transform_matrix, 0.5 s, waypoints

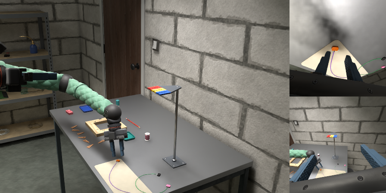R 691 -164 1365, 67 73 -16, 74 -64 20, 110. L 796 282 844, 20 -36 -91, 96 -13 26, 36. Camera 1146 -1001 1619, -16 93 -33, 99 17 1
right matrix: -0.048 0.743 0.667 0.691 0.252 -0.638 0.728 -0.164 0.967 0.203 -0.157 1.365; gripper: 0.110
left matrix: 0.210 0.956 0.202 0.796 0.923 -0.126 -0.363 0.282 -0.321 0.263 -0.910 0.844; gripper: 0.036

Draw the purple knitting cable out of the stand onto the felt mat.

right matrix: -0.049 0.743 0.668 0.691 0.251 -0.638 0.728 -0.164 0.967 0.203 -0.156 1.365
left matrix: 0.211 0.956 0.204 0.787 0.923 -0.127 -0.363 0.299 -0.321 0.265 -0.909 0.933
